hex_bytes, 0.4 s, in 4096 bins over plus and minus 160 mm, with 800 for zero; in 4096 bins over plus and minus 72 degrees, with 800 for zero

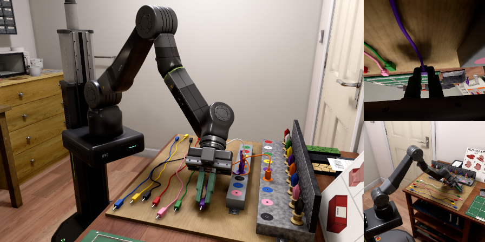R 51 369 568, -21 66 -72, 96 -1 -28, 11. Camera 407, 0 30 95, 100 0 0

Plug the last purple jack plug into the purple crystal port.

7438B34B18179848CDFFF
